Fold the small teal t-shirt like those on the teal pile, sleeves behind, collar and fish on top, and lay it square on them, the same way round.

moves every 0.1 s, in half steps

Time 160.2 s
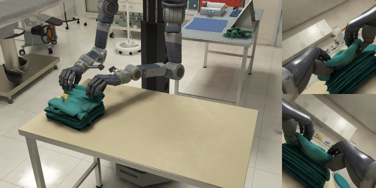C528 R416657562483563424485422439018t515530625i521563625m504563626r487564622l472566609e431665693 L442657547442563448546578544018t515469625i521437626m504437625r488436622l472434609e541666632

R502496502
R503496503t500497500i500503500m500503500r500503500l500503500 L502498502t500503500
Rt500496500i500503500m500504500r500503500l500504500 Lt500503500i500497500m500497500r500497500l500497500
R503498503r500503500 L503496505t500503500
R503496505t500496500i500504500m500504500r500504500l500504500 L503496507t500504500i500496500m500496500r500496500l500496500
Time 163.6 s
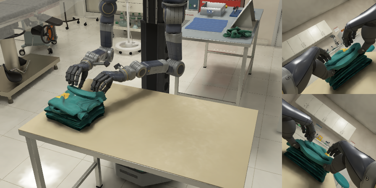C528 R422657572483564425484423438038t515520625i521573625m504573626r487574622l472576609e441666701 L447657558442563449546577544038t515479625i521427626m504427625r488426622l472424609e543667646

R511498525502500498500e527502514 L514494522504500499500
R511492523504500499500e522500511 L514492522504500499500
R507488514507500497500e510500500 L509490514505500497500
R505486505508498494500e492500492 L503488505508500494500
R504486501510498492500 L500484500510500492500
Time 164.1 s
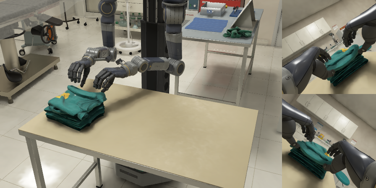C528 R424655576486568428482427434038t515520625i521573625m504573626r487574622l472576609e446667702 L450655561445568452549573548038t515479625i521427626m504427625r488426622l472424609e543667648

R498480500512500492500 L500480498512500494500
R494474501512502494500 L500476498514500493500
R496472499512500492500 L500472498514500493500
R497472497514500491500 L501470496514500493500
R497470497514500491500 L499470494514500491500
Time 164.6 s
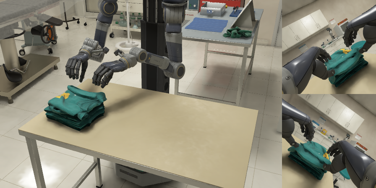C528 R423649575491577437477437426038t515520625i521573625m504573626r487574622l472576609e428664696 L450649560449577461553564556038t515479625i521427626m504427625r488426622l472424609e542667636

R497470497514500493500 L499472494514500491500e496488427
R497472497514500493500 L499474496514500491500
R495476495514500491500e439466460 L497474493514500491500
R495478495514500491500 L495476493514500491500
R492478492514500491500 L496478491514500493500
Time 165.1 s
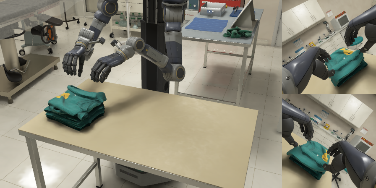C528 R422642574498586449472451418038t515520625i521573625m504573626r487574622l472576609e412656685 L449642558457586473558549565038t515479625i521427626m504427625r488426622l472424609e540662617

R494478490514500491500 L496478489514502493500
R492480488514500493500 L495480487514500491500
R491482488514500493500 L495482487514500491500
R489482487514500493500 L493482486512500492500
R491484488512500492500 L493484484512500494500
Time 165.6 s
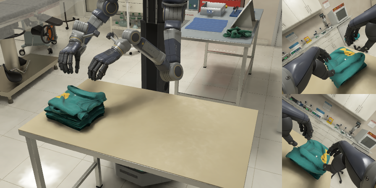C528 R419637571505592461468465412038t515520625i521573625m504573626r487574622l472576609e403646675 L447637555464592485561536571038t515479625i521427626m504427625r488426622l472424609e535654603

R491486488510500494500 L495486485512500494500
R491486488510500494500 L495486485510500494500
R492488488509500496500 L494488488508500494500
R492490490507500495500 L494490490507500495500
R494492492507500495500 L496492489507500497500
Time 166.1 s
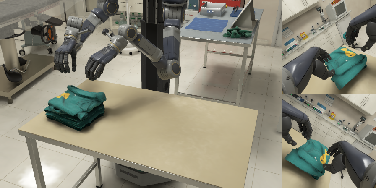C528 R417635567510595469467474409038t515520625i521573625m504573626r487574622l472576609e399639668 L446635551469595493563526573038t515479625i521427626m504427625r488426622l472424609e531648595

R495492495505500497500 L498492491505500497500
R498496498502500498500 L498494498502500498500
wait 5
L502500502
R502500502
hold
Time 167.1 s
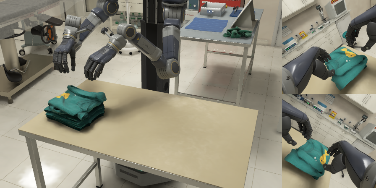C528 R416634567511595471467476409038t515520625i521573625m504573626r487574622l472576609e399638666 L445634550469595495563524574038t515479625i521427626m504427625r488426622l472424609e530646593

hold
hold
R503502505i500501500m500501500 L500504502t500501500i500499500m500499500r500499500l501499500
R505508507t500498500i500502500m500503500r500502500l500502500 L497508503t500503500i500497500m500497500r500497500l501497500
R504512509 L496512507502500498500
R506512512500498500500t500497500i500502500m500503500r500503500l500503500 L496514507t500503500
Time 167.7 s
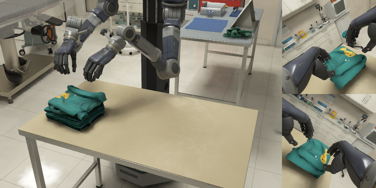C528 R417636568511595471467476409042t515519625i521575625m504575626r487576622l472578610e399639667 L444636551470595496563523574043t515482625i521424626m504424625r488423622l473422609e530647594

R505516513i500502500 L494516507t500503500i500497500m500497500r500497500l500497500
R507518516500498502500t500497500i500503500m500503500r500503500l500503500 L494518507500500498500t500503500
R507520516 L494520507502500498500t500505500i500496500m500495500r500495500l500495500
R505522513498498500500t500497500i500503500m500503500r500503500l500503500 L494522507t501503500m500497500r500497500l500497500
R506524512t501497500i500503500r500503500e503514521 L496524507t501505500i500495500m500495500r500495500l500495500
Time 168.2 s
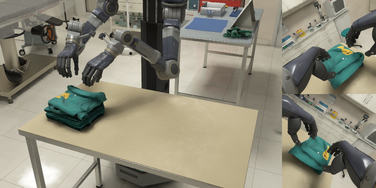C528 R418642571511595470469475408049t514515625i521579625m504579626r487580622l472582610e401644672 L443642552471596497564521574052t515487625i521420626m504419626r488419622l473416610e530649596

R506524512500498500500t501497500i500503500m500503500l500503500e504512519 L496524507502502498500t500503500i500497500m500498500r500497500l500498500
R504524511500498502500t500497500i500503500m500503500r500503500l500503500 L497526505t500506500i500494500m500494500r500494500l500497500
R504524509t500497500i500503500m500503500r500503500l500503500 L497526505502500498500t500504500i499497500m500497500r500497500l500497500
R503524507500498500500t500496500i500503500m500503500r500503500l500503500 L499526504t500506500i499494500m500494500r500495500l500497500
R503524505 L500524502l500497499
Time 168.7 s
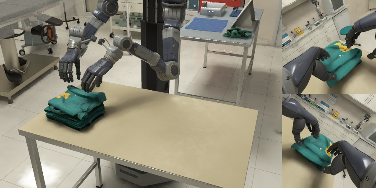C528 R419649574511595471470475408059t515510625i521583625m504583626r487584622l472587610e404648677 L442650553472596500564519574066t515494625i521413626m504413626r488412622l472411609e531651599

R502526502500498500500 L502524502r500497500l500497499
R502524502 L502524502
R500522502 L502522500
R500522500 L502520500
R502520500 L502518500
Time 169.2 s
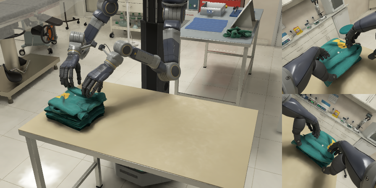C528 R419656574511595471471475408060t515509625i521584625m504584626r487584622l472587610e407651680 L442656553472596500564519574070t515496625i521411626m504411625r488410622l472408608e532654603

R502516502 L502516500
R502512502 L502512502
R502510502 L500510502e505498497
R502506502
hold
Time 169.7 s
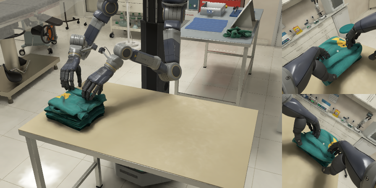C528 R419659574511595471471475408060t515509625i521584625m504584626r487584622l472587610e409653682 L442659553472596499564519574070t515496625i521411626m504411625r488410622l472408608e533655604

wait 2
L502500502
hold
Lt500499500i500501500m500501500r500501500l500501500
Lt500496500r500505500l500505501
L502498502t500499500r500501500l500501500
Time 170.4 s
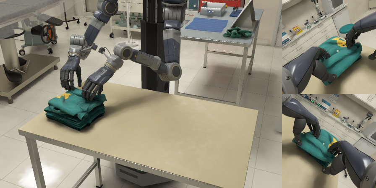C528 R419659574511595471471475408060t515509625i521584625m504584626r487584622l472587610e409653682 L442659553472596499564519574068t515495625i521411626m504411625r488412622l472410609e533655604

Lt500495500i500502500m500502500r500504500l500504500
Lt500500499r500499500l500499500
L501500504t500496500r500503500l500503500
L503500505t500500499i500501500m500502500r500501500l500499500
L503500505t500496500r500504500l500504500
L503500505t500490500i500504500m500503500r500503500
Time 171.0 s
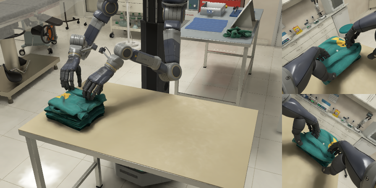C528 R419659574511595471471475408060t515509625i521584625m504584626r487584622l472587610e409653682 L442659554472596500564519574062t515490624i521413626m504414626r488415622l472413609e534655604

L503498507t500499501m500503500r500501500l500501500
L503498507498500502500t500493500r500503500l500502500
L502498509t501485497i500508499m500506499r500504500l500504500
L502498509495500503500t502474495i500512499m500508499
L503500507495500503500t502475494i500514498m500510498r500505500l500505500
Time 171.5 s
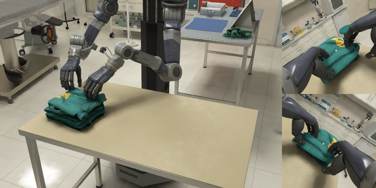C528 R419659574511595471471475408060t515509625i521584625m504584626r487584622l472587610e409653682 L442659556471596497564522574036t516472622i520423625m504421625r488420622l472419609e534656606

L505500507495500503500t501488497i500509499m500508499r500507500l500506500
L505498507t499499501m500507500r500509500l500509500
L503498507496500501500t499506503r500507500
L503498507t499509503i500498501m500501501r500503500l500503500
L503500507498500502500t499513503i500496501m500497501r500498500l500498500
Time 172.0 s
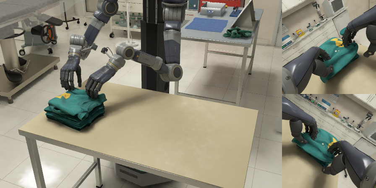C528 R419659574511595471471475408060t515509625i521584625m504584626r487584622l472587610e409653682 L443659557469595494564525573019t516465622i520431624m504430625r488430622l472428609e535658609

L503500505497500503500t499515502i501494501m500495501r500495500l500495500
Lt499512502
L502498502
hold
hold
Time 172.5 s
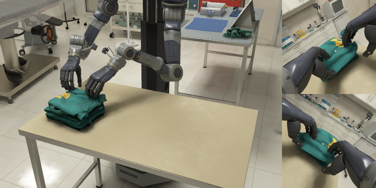C528 R419659574511595471471475408060t515509625i521584625m504584626r487584622l472587610e409653682 L443659557468594493563527573040t515480625i521426625m504426625r488425622l472423609e536659610

R500498498498500502500t500502500i500499500m500499500r500494500l501493500
R499498496t500509499i500495500m500497499
R501500496498500502500t500501500i500499500m500499500l500496499
R500498498498500502500t500509499i500495499m500496499r500497500l500498499
R500498498498500502500t500502500i500497500m500497500r500499500l499500500
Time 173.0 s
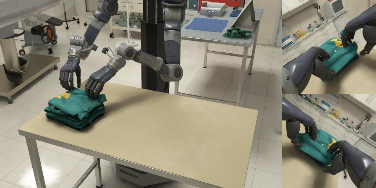C528 R419659572510594469471473408050t515516624i521580625m504581625r487578622l473580609e409653682 L443659557468594493563527573040t515480625i521426625m504426625r488425622l472423609e536659610

R498498498498500502500t500505500m500499500r500498500l500498500 Lt500499500i500501500m500501500r500501500l500501500
R501498496498500502500t501513499i499493500m500496500r500496500l500496500 L502498502498500500500
R500498498498500502500t500503500i500495500m500495500 L502498502498500502500t500498500i500502500m500502500r500502500l500502500
R500498498498500502500 L502500502498500502500
R500498498496500501500t499497500i500498500m500495500r500498500l500498500 L500500500498500502500t500498500i500502500m500502500r500502500l500502500
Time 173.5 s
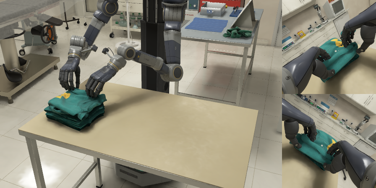C528 R418658571509594467472470409038t515522624i521573625m504575625r487574622l472576609e409653682 L443659557467594491563529572036t515479625i521427625m504427625r488427622l472425609e536659611

R500500498496500501500t500504500i500498500m499500500r500496500l500496500 L500498500498500502500t501493499i500502500r500506500l500505500
R500500498498500502500t501512498i500495499m500499499 L500500500498500502500t501487497i499505499m500503499l500505500
R500500500498500502500t500502500i500499500m500499500r500496500l500496500 L500500500498500502500t501482495i499508498m500505498r500505500l501505500
R500498500495500503500t500508498i500494499m500495499r500496500l500496500 L500498500498500502500t501486496i500508498r500503500
R500498500t501513496i500491498m500493499r500496500l500496500 L500498500498500502500i500505499m500504499l500503500
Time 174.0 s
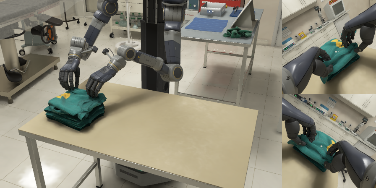C528 R418659570507593463472467410026t515529623i521568625m504571624r487568622l472570609e410654683 L442659557466593489563531572011t516461620i521436623m504433624r488434622l473431609e536659612

R500498498498500502500t501518495i500489498m500493499l500497500 L500498500498500502500t500498500r500502500
R500498498496500501500t501513496m500495499r500497500l500497500 L500500498498500502500m500502501r500502500l500503500
R500500500496500501500t500504500m500496500r500496500l500496500 L498498498496500501500r500502500
R502500500495500503500t500496502r500495500l500495500 L498498498t500501501i500501501r500503500l500502500
R502498500t499494503i500501501m500499501 L498498500497500503500m500501500l500502500
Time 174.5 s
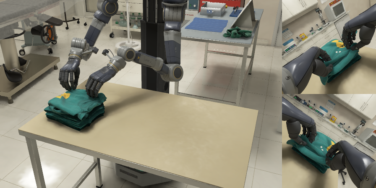C528 R418659570506592460473463411005t516542620i521559623m504564624r487563622l472565609e411655684 L442659556465593487562533571009t516460621i521437624m504435625r488436622l472435609e537660612

R500498500498500502500t499493503i500503502r500499500l500499500 L498498500m500502500r500502500l500502500
R500498500498500502500t499490503i500505502m500502501r500503500l500504500 L498500498498500502500t500502501r500502500l500502500
R500500500498500502500t499489502i500506501m500502501r500505500l500506500 Lt499503501i500499500m500501500
Rm500502501r500505500 Lt499504502r500502500l500502500
R502500502t500495501 L502498502t499504502i500498501
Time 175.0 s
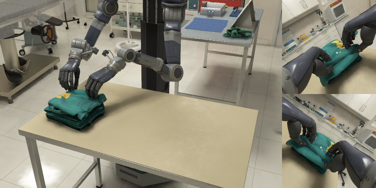C528 R418659569505591459473461412023t515528624i521566625m504566625r487567622l472569609e412656684 L441659555464592486562535570012t515464623i521437624m504437624r488440622l472438609e537660613

Lt500503501
Lr500501500
Lt500501500m500500501l500501500
hold
R502496500t500499500i500501500m500501500
R502492500502500498500e485490495 Lt500501501r500501500
R502488502502498498500m500501500r500501499l500501500
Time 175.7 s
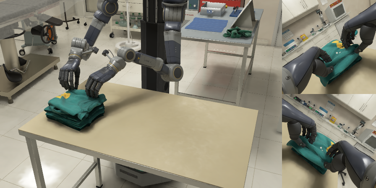C528 R418658569506591460473463411026t515527624i521567625m504567625r487567622l472569609e411655684 L441659556464592486562535570016t515467624i521436625m504437625r488441622l472439609e537660613

R502484502502498498500t500499500m500501500
R502484500504498499500t500498500i500501500m500502500r500502500l500502500 Li500501500m500501500r500501500l500501500
R504484499505498497500m500501500 Lt500499500
R502486498505496497500t500498500i500503500m500502500r500502500l500502500
R502492498507496497500 Li500501500r500501500
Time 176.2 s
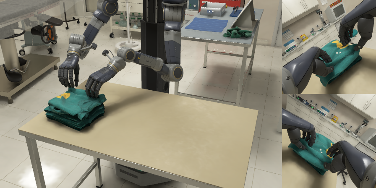C528 R418654569509593464475467409030t515524624i521569625m504569625r487570622l472572609e407652681 L441659555464592486562535570015t515467625i521437625m504437625r488442622l472440609e537660613

R503496497507496497500t500497500i500504500m500504500r500503500l500504500 Lm500501500l500501500
R502498492507496495500t500497500m500503500
R499498487507494495500t500495500i500504500m500505500r500505500l500505500 Lt500499500i500501500
R497500485509494498500m500503500 Lr500501500
R499502487507496497500t500497500i500503500m500503500
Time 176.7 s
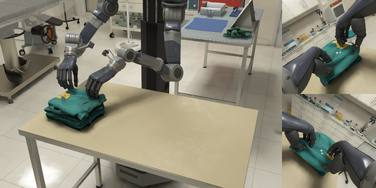C528 R418654566513595472478475406040t515520624i521574625m504575625r487575621l472577609e403647676 L441659556464592486562535570013t515466625i521438625m504438625r488443622l472441609e537660613

R499502494505498497500m500501500 Lm500501500l500501500
R500504498504498499500 Lt500499500i500501500
R502506498502500498500 Lr500501500
R502510498502500498500
R500514500 Lm500501500
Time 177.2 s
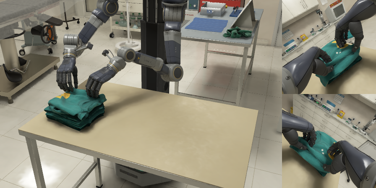C528 R418657565515596475479479405042t515519624i521575625m504575625r487575621l472577609e402645674 L441659556464592486562535570011t515465625i521439625m504439625r488444622l472442609e537660613

R500512502502500500500 Lt500499500l501501500
R500510502 Li500501500r500501500
R502506500
Ll500501500
Lm500501500
Lt500499500r500501500
hold
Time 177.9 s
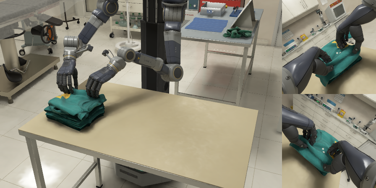C528 R418659565515596476479479405042t515519624i521575625m504575625r487575621l472577609e403646674 L441659556464592486562535570009t516464625i521440625m504441625r488445622l473444609e537660613

R502498502t500503500m500499500r501495500l501495500 Li500501500
R503498505498500500500t501509499i500497500m500497499 Lt499500500r500498500l500498500
R503498505496500501500t501514497i500494499m500496499 Lt499501500i500502500r500496500l500496500
R503498503t501514497i500492499m500496499r500497500l500497500 Ll500496500
R505498503498500502500t501510497i500493499m500496499r500497500l500497500 Ll500497500
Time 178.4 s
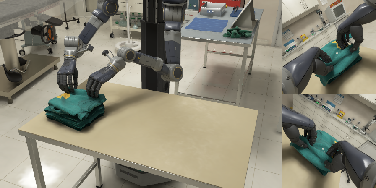C528 R419658566515595474479477405023t516533622i521569624m504571624r488570621l473572609e404647675 L441659556464592486562535570008t515464625i521442625m504441625r488442622l473440609e537660613

R505498503496500501500t500506499m500496500r500497500l500497500
R503498505496500501500t500504500i500497500m500496500r500497500l500497500 Lm500501500
R503498505495500503500t500503500i500497500r500497500l500497500
R505498505t500503500i500497500m500497500r500497500l500497500 Lt500499500i500501500m500502500r500501499l500501500
R505498505498500502500t500504500i500496500m500497500r500496500l500496500 L502498500
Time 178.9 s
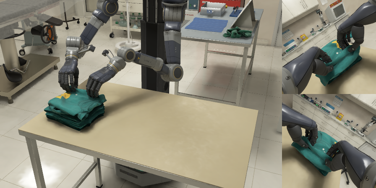C528 R419658566513595470479473406012t516538621i521564624m504566624r488565621l473567609e405649677 L441659556464592486562535570007t515464625i521442625m504442625r488442622l472440609e537660613

R503498503496500501500m500497500 Lt500496499r500506500l500506500
R503498503496500501500t500504499i499497499m500497499r500497500l500497500 Lt501492498i500504499m500502499l500506500
R503498505496500501500t500504499i499496499m500496499r500497500l500497500 L502496502t501489497i500505499m500502499
R503498505m500497500r500497500l500497500 Lt501492497
R503498503498500502500 Lr500501500l500501500
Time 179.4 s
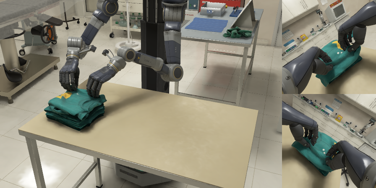C528 R420658567512594467479470407003t516542621i520560624m504561624r488560621l473562609e406650679 L441659556464592486562535570002t515460624i521444626m504443625r488447622l472446609e537660613

Rt500502499i500498500m500498500r500498500l500498500 Lt500495499i500503499r500502500l500501500
Rt500503499i500497500 Lt500496499
Rm500498500r500498500l500498500 Lt500494499
Lm500502499
Rt501504499i500497499m500498500r500498500 L502498500t501493497i500504498
Ri500496499l500499500 Lt501488496i500508498m500504499l500501500
R502496502t501505499l500499500 Lt501487495i500509497
Rm500498500
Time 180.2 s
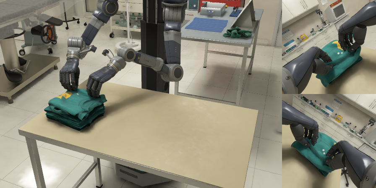C528 R420658567512594467480470407002t516542621i520559624m504559624r488557621l472559609e406651679 L441659555464592486562535570001t516460624i522444626m504444625r488449622l472447609e537660612

Rr500499500l500499500 Lt501486495i499508497m500504498r500501499
Rt500506498i500495498m500497499l500499500 L502496502
Ri500495499r500498500l500498500
hold
hold
Ri500494498
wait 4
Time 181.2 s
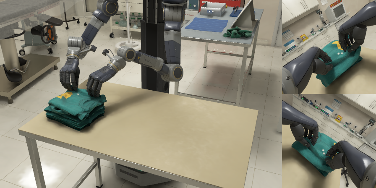C528 R420658567512594467480470407001t516543622i521558625m504558624r488555621l472557609e406650679 L441658555464592486562535570001t515460624i521444626m504444625r488449622l472448609e537660612

R502498502498500502500 L502500502498500502500
R503498505495500503500 L503498505495500503500
R503498507493500503500 L506498508495500503500
R505496507491500502500 L506498510493500503500
R505498507491500504500 L506498510493500505500
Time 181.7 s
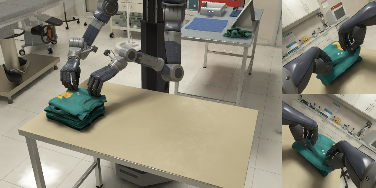C528 R421657568510592462480464409001t516543622i521558625m504558624r488555621l472557609e408653681 L442658557461590482561540568001t515460624i521444626m504444625r488449622l472448609e538661615

R504500509490500506500e508512518 L506498512492500506500
R504500509488500506500 L508498512490500506500
R504498509488500506500 L508498512490500506500
R506498510488500506500 L508498512490500506500
R504498509489500504500 L508498512490500506500
